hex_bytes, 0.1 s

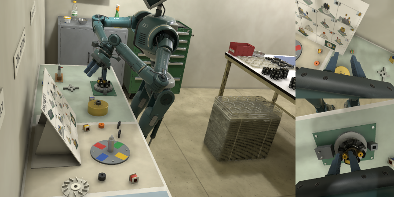R -184 722 1769, 0 100 0, 35 0 -94, 24. L -225 556 1398, -54 78 -30, -50 -1 87, 36. Base. Camera 1649, 6 42 90, 99 -14 0

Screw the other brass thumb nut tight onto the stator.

8008008007FF802538C8D800800800800800800ABA800800800
